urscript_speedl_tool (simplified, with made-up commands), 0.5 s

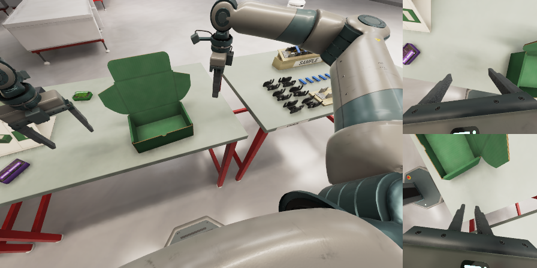R 62 374 515, -1 100 -1, 22 1 98, 30. L -467 419 315, -4 100 6, 79 -1 61, 112. Base. Camera 551, 0 79 61, 100 0 0

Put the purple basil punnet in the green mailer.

right: speedl(in_tool([0.001, 0.000, -0.001, 0.00, 0.00, 0.00]), a=5)
right: rq_move(196)
left: speedl(in_tool([0.086, -0.211, 0.016, 0.02, -0.05, -0.44]), a=5)
left: rq_move(28)
set_base([0.000, 0.000, 0.000])
